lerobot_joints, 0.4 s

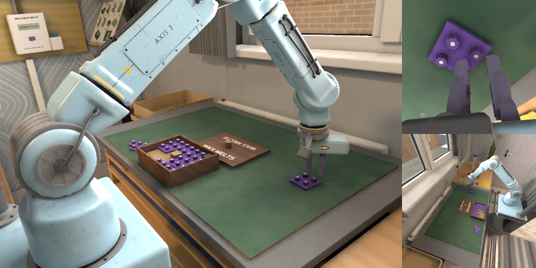R joints 1 48 -10 98 2 41 -68, 596 -70 44, 0 0 -100, 64 -77 0, 17. Torso joints 509. Base. Camera 13 -511 431, 49 79 -37, 83 -55 -8
{"j1.pos": 0.5, "j2.pos": 48.5, "j3.pos": -10.1, "j4.pos": 97.8, "j5.pos": 2.4, "j6.pos": 40.6, "j7.pos": -68.4, "grip.pos": 24, "t1.pos": 508.7, "forward.pos": 0.0, "left.pos": 0.0, "turn_left.pos": 0.0}

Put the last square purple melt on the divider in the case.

{"j1.pos": 0.8, "j2.pos": 48.9, "j3.pos": -9.7, "j4.pos": 98.1, "j5.pos": 3.2, "j6.pos": 39.4, "j7.pos": -68.0, "grip.pos": 24, "t1.pos": 508.7, "forward.pos": 0.0, "left.pos": 0.2, "turn_left.pos": 0.0}
